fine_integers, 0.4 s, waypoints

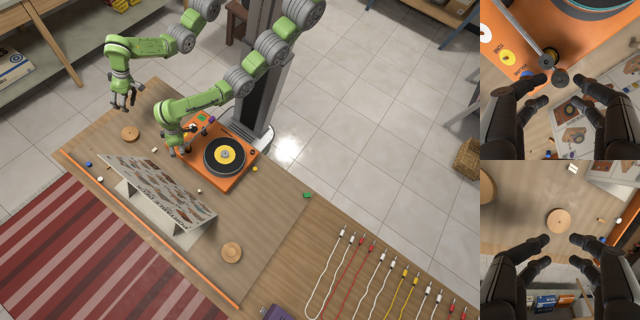R 655 -199 207, 25 0 -97, 89 39 24, 26, tips 18 -22 147, 18 21 147, -18 21 147, -18 -22 147. L 638 68 138, 0 0 -100, 64 77 0, 35, tips 19 26 147, 18 -26 147, -18 -25 147, -18 25 146. Base. Camera 931 517 1114, -39 -20 -90, -62 78 10
65510,-19947,20749,16191,24328,2129,2648,1836,-2156,14676,1842,2092,14669,-1842,2127,14674,-1842,-2159,14664,63778,6759,13802,10624,29558,-40,3540,1855,2559,14659,1842,-2580,14659,-1842,-2467,14656,-1842,2459,14630,0,0,0

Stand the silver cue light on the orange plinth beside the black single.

65502,-19939,20757,16186,24325,2110,2639,1836,-2155,14680,1842,2083,14674,-1842,2114,14667,-1842,-2198,14662,64117,7416,16101,9535,29736,454,3575,1856,2609,14625,1842,-2593,14653,-1842,-2518,14680,-1842,2456,14600,-5,2,2
